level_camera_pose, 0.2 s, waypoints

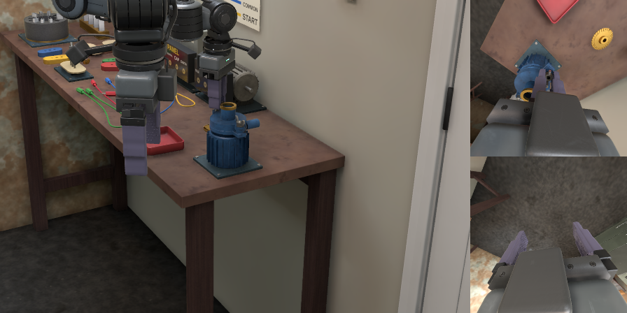R -119 448 980, 0 100 0, -8 0 -100, 94. L -32 662 1726, 0 100 0, 41 0 91, 15. Base. Camera 1622, 1 42 91, 100 -1 0
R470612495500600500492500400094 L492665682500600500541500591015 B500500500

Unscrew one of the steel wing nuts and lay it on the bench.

L492665682500600500541500591000
